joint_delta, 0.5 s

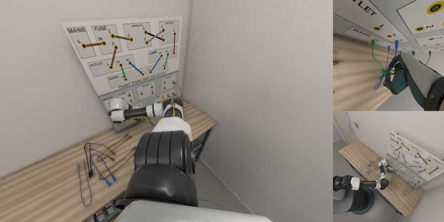R joints -14 65 98 36 -107 83, 234 -607 159, -49 13 -86, 1 -99 -16, 1, tips 18 35 106, 20 55 108, 6 45 63, -10 42 56, -22 42 51. Torso joints 462. Base. Head -84 43. Camera -2 -89 750, 8 -73 -68, -99 -10 0

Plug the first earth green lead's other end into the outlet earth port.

R524420486315496740499t501509496i501491495m500499500r500499500l500500500 E501500
